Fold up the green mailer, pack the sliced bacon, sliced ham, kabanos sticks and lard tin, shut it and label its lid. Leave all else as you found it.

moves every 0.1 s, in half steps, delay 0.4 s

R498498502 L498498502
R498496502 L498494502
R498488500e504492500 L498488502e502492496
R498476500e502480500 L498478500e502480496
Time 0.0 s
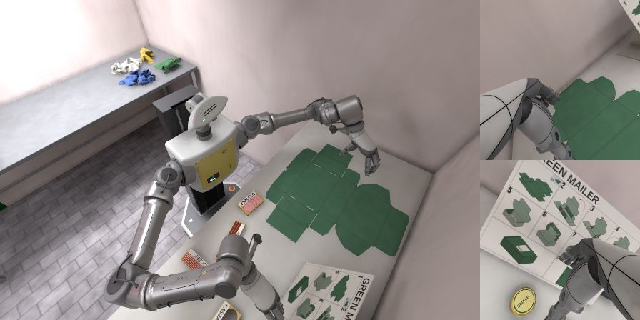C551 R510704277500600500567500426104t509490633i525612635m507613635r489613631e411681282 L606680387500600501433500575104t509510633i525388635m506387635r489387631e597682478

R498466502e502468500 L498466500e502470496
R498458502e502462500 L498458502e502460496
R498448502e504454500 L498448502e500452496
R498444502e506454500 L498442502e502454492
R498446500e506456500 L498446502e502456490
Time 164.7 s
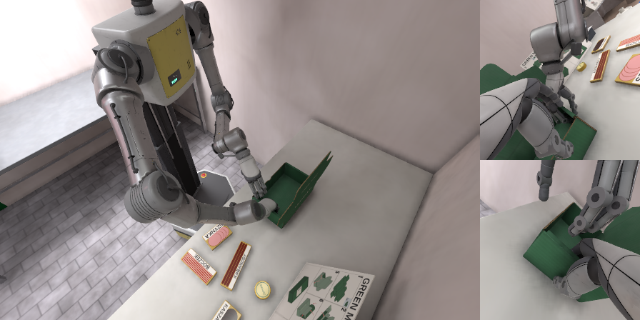C551 R518729356509599493565500576004t519552630i525572635m506572634r489572631e443616318 L506706377525596484465524591069t512491634i525407636m507406636r488406632e468675493

Rt494521489
Rt494520489
Rt494520489 L502504506
Rt494520489m500491496 L504512510500504500500
Rt494520489 L506518512500508500500
Rt494520489 L508520514500510500500
Rt494520489 L506520510
Rt494520489 L504520506500504500500
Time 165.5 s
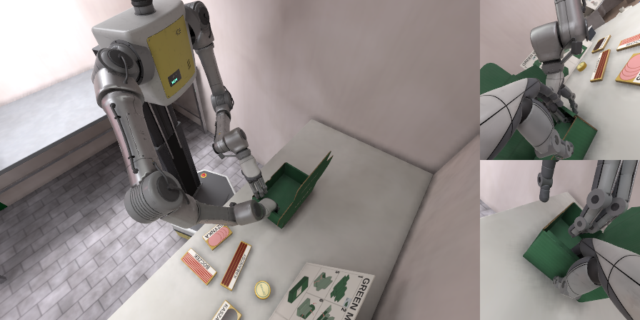C551 R518729356509599493565500576004t519552630i525572635m506572634r489572631e443616318 L507706377525596484465524591069t512491634i525407636m507406636r488406632e468675493

Rt493521489 L500518502
Rt493521489 L498518502
Rt496510495i499493498m500496498r500499500 L498520504
Rt500499500i500499500m500499500r500499500 L500522506
Ri500501500m500501500r500501500 L502524504
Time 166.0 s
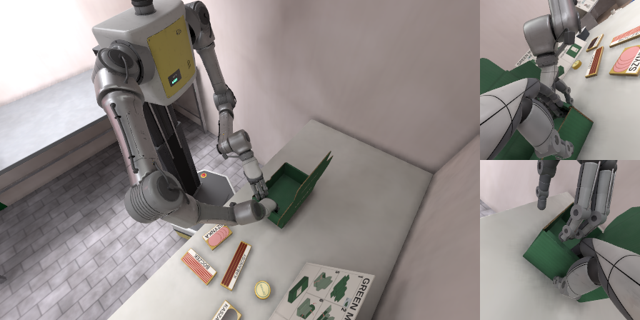C551 R518729356509599493565500576004t519552630i525571635m507571634r489571631e443616318 L509712379524596483471524593069t512491634i525406636m507406636r488406632e471675496

L504524504i501504500
R500498502t500500499i500501500m500501500r500502500 L506526504
R504494504i500501500m500501500r500502500 L506530504i502506500
R506492506t499495500i500505500m500505500r500505500 L506532506t500501500i502507501
R508490508t497482503i500507500m500508501r500507500 L506534506
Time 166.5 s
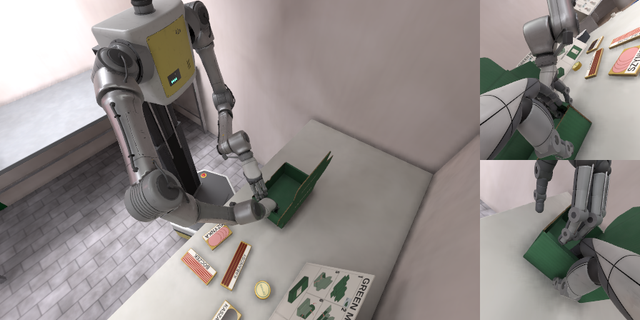C551 R518729356509599493565500576007t519549631i525573635m507573634r489572631e443616318 L508713379524595479472527592071t512491634i524403635m507406636r488406632e470675497

R508488508t496475503i500505500 L506534506i501509502
R508488506t497480502r500502500 Li501511502
R506492504t499492501i499499500m499500500 Li500513502
Rm500499500r500498500 Li500514502
Rm500498500r499498500 Li499516502
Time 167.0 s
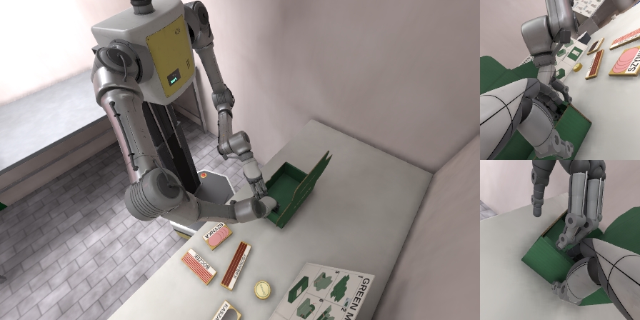C551 R519727357509599493565500576025t517538632i525579635m507579635r489579631e444616318 L508714379524594477472530591072t512492634i525401634m507406636r488406632e470676498

Rm500497500 Li499516501
Rm500497500r500499500 Li499517501
Li500517501r500499499
Li500518501
R502502498 Li500518501
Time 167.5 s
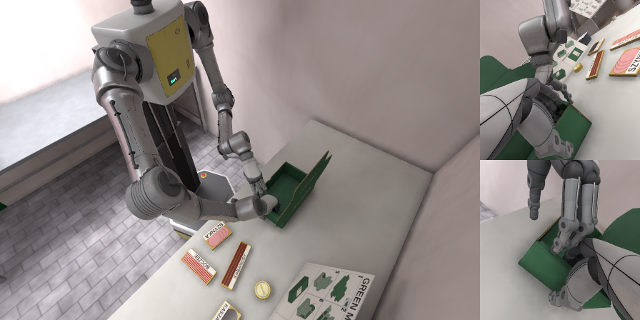C551 R520726358509599493565500576038t514525634i524579635m507580635r489578631e445614318 L508714379524594476472531591072t512492634i526401635m507406636r488407632e470676498

Li500519500r500498500
Li500519500r501498500
Li500520500
Li500520500r500498500
L504536506i500520500
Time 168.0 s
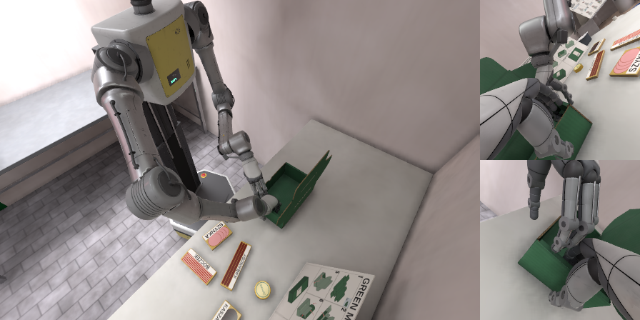C551 R520726358509599493565500576037t514525634i524579635m507577635r489578631e445614318 L508713379524594476472531591072t512492634i525403635m507406636r488406631e469676498

L504540506i500521500
L504542508
L504546510i500522500r500498501
L506548510
Li501523499
Li501525499
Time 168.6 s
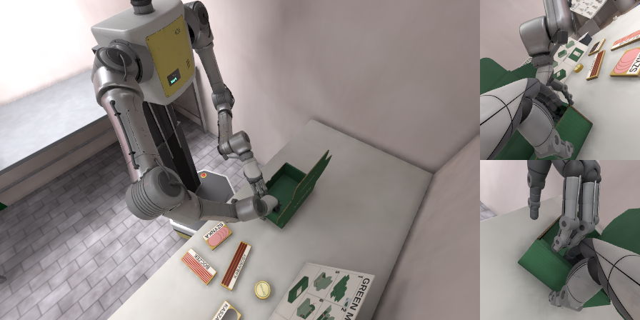C551 R520726358508599493565500576037t514525634i524579635m507577635r489578631e445614318 L508713379525594475472531591071t512492634i524404635m507406636r489406631e469676498

hold
Ri501499500 Li500527499r500500499
Lr500501499
L506550508528496507500i500528498
L506554510534496509500i500529498r499500500
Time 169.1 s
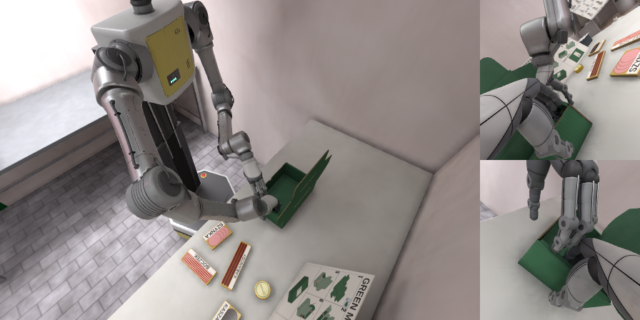C551 R520726358508599493565500576037t514525634i524579635m507577635r489578631e445615318 L508714379525593474473532591072t512492634i525402635m507406636r489404632e469676499

Ri499500500 L508556510532498507500
L508558510i499531498
Li499532498
Li499532498
Li500532498r500498500
L506554510
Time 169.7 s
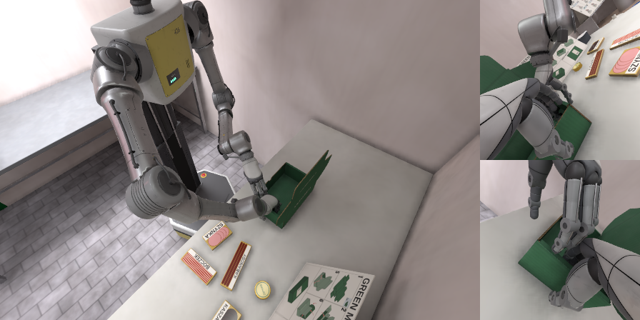C551 R520726358508599493565500576037t514525634i525578635m507577635r489578631e446614318 L508713379523595478472528592072t512492634i525402635m507406636r489407631e471675497

L506532508524496505500r500497500
L504510506520496503500
Ri501501500 L502486502516498500500e518492485
R500492502 L502468506512500500500e526490491
R498466504i500499500 L521458521510504504500i499515498e550484502
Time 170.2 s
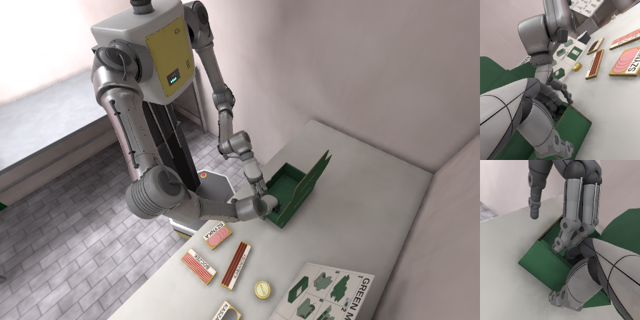C551 R520726358508599493565500576037t514525634i524578635m507577635r489578631e446614318 L508713379523595478472528592072t512492634i524402635m507406636r489407631e471675497

R498440504i500498500 L545452535510508508500i500489502r500501500e576476516
R498430504 L567466550514510512500i500477502e599464527
R498432502i500499500 L578476556516514516500i500477501e621450536
R492438494504500504500 L584480561515514518500i500486500r500501500e625440540
R486448488508500508500 L586480563515514518500i500494500
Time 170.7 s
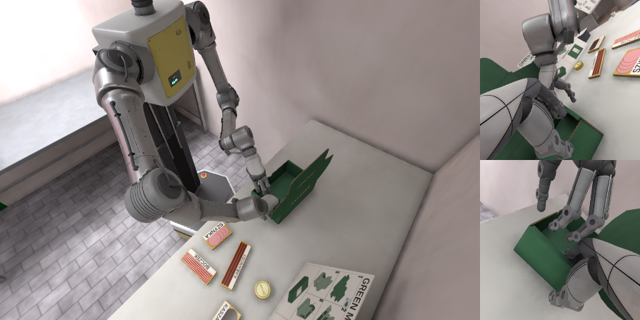C551 R520722357509599493565500576037t514525634i525578635m507577635r489578631e445612317 L512706381521596484472522593056t512492634i524433633m507406636r489404631e475674498

R479472481510502512500 L584480561515514518500
R477496479510502512500 L574480556514512516500
R484504488 L545486535508508510500
L516494514
hold
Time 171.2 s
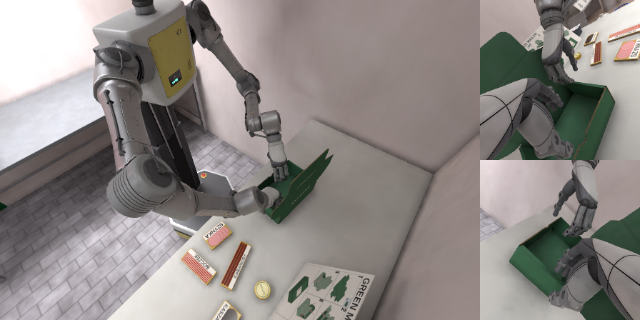C551 R518707356505600496565500576036t514525634i525577635m507577635r489578631e445596313 L532701396506600495482506598069t512492634i525407635m507406636r489406631e503662508

hold
hold
hold
R498500504 L500502504
R498500506
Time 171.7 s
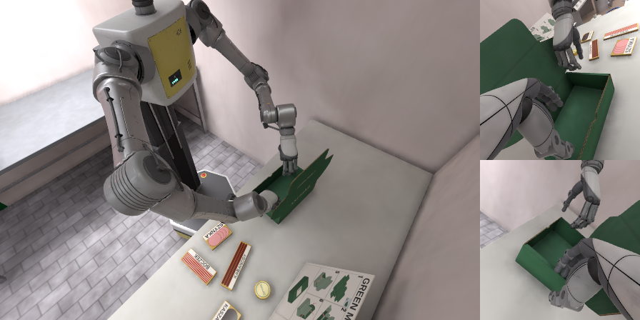C551 R516707353501600500566500575036t514525634i525577635m507577635r489578631e445593312 L540699402500600500487500599070t512492634i525407635m507406636r489406631e514654511

hold
hold
R498498506500502500500
R493500518500510500500
R489502530502520500500
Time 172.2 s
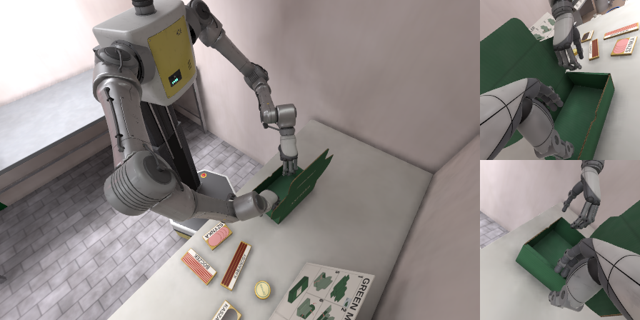C551 R516708354501600499566500575036t514525634i525577635m507577635r489578631e446593312 L540699402500600500487500599070t512492634i525407635m507406636r489406631e514654511

R487504536500524500500
R489502536500524500500
R493502526500516500500
hold
hold
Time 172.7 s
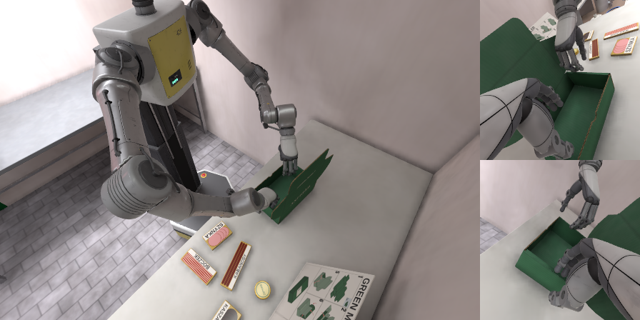C551 R514708358500600500573500569036t514525634i525577635m507577635r489578631e443595312 L540699402500600500487500599070t512492634i525407635m507406636r489406631e514654511

R498498502
R498498502
R498504502
R498510502
R496512500
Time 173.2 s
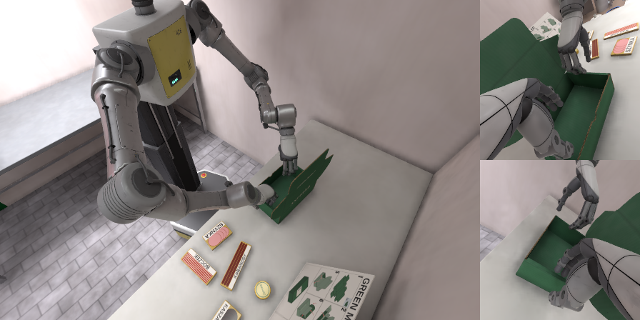C551 R513709361500600500579500562036t514525634i525577635m507577635r489578631e439600311 L540699402500600500487500599070t512492634i525407635m507406636r489406631e514654511

R494512498
R490514496m500500501
R488518494
R488522494
R488524494m500502503
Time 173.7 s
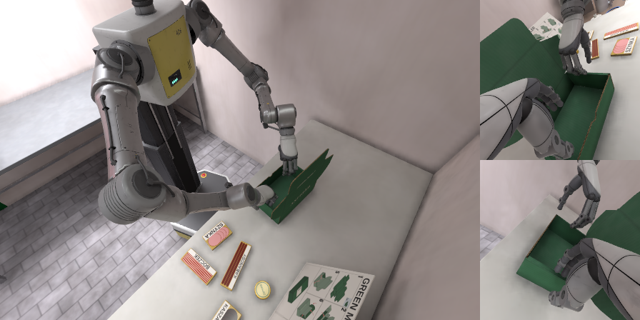C551 R513710361501600500578499562036t514525634i525577635m507577634r489578631e438602311 L540699402500600500487500599070t512492634i525407635m507406636r489406631e514654511

R490522496m500506505
Rm500509506
Rm500511507 Lt500499500
Rm501513507
Rt500499500i500502500m501517508r500501500 L500500500
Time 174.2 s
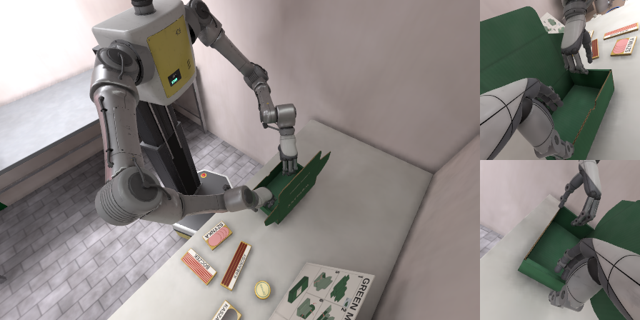C551 R512712360502600501578498562031t514525634i525576635m506568630r489578631e436604311 L540699402500600500487500599070t512492634i525407635m507406636r489406631e514654511

R496514502t499495500i500505500m501524508r500505500
R498514504t499492500i500508500m500528508r500508500
R500512506t498490500i500510500m500535507r500510500
R500516504t498489500i500510500m500538505r500510500
R500518502i500507500m500533503
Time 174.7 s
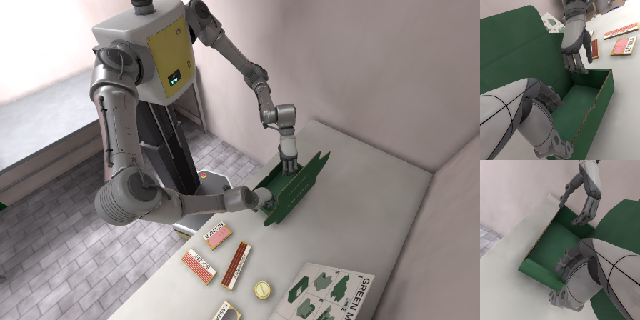C551 R512712360502600500578498562032t514524634i525577635m506568630r489578631e436604311 L540699402500600500487500599070t512492634i525407635m507406636r489406631e514654511

R502516504m500533502
R506502508m500495499
R502490508m500482500
R502480510m500481500
R502472508m500490499
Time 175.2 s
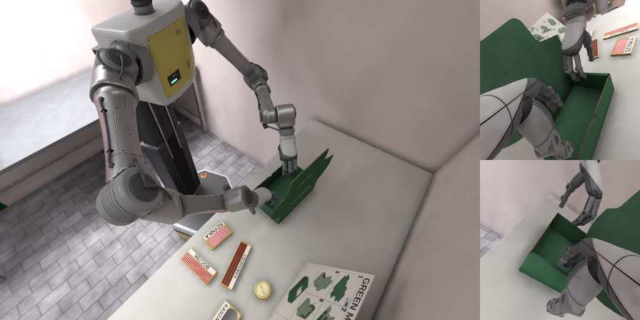C551 R512713360501600501579499562074t512511634i525591635m507611637r489592631e436605311 L540700402500600500487500599069t512492634i525407635m507406636r489406631e514654511

R504464508500502500500m500495499
R502460508500506500500
R498460512500516500500
R490462516500526500500
R485468518500534500500e472508493
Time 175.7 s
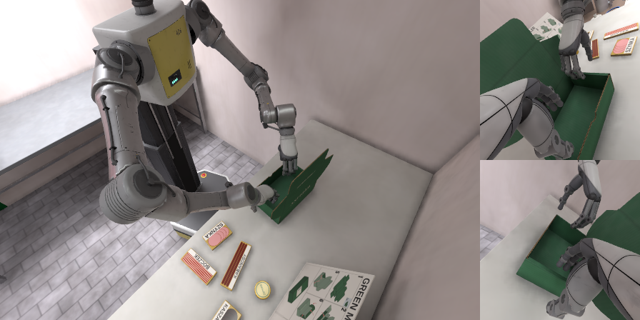C551 R513710362500600500579500562066t512510634i525591635m506593636r489592631e439602311 L540699402500600500487500599069t512492634i525407635m507406636r489406631e514654511

R486474516500534500500e474514495
R492486512500522500500
R496496506
hold
hold
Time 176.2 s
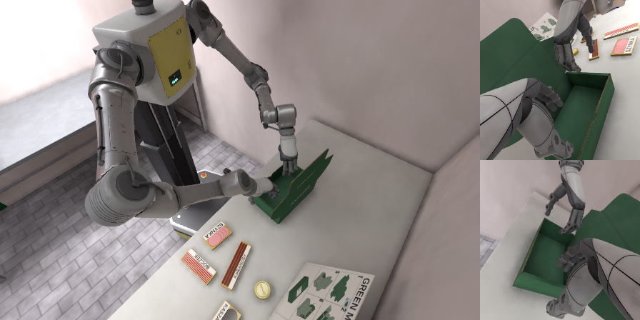C551 R512700365500600500590500544066t512510634i525591635m506592635r489592631e433599309 L540699402500600500487500599069t512492634i525407635m507406636r489406631e513654511

hold
hold
R498496504
R498496502
R498496502
hold
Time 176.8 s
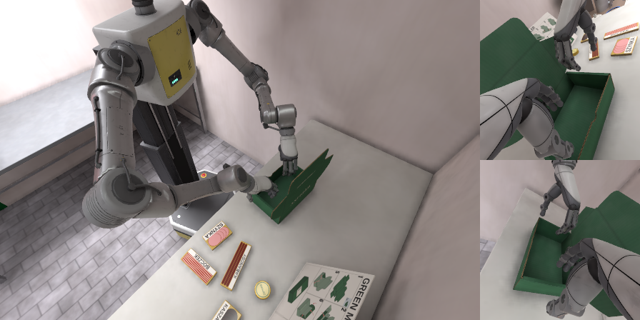C551 R511699365500600500592500539066t512510634i525591635m506592635r489592631e431601309 L540699402500600500487500599069t512492634i525407635m507406636r489406631e514654511

hold
R486500492500514500500t500498500i500503500m500503500r500503500 L477486541
R473500479500530500500t499494500i500506500m500506500r500506500 L458476579500496500500
R465498475498538500500t499492500i500509500m500509500r500509500 L453478605500488500500
R465496475498538500500m500506500 L461486609500480500500
R469500473498538498500i500503500 L471494611502474500500
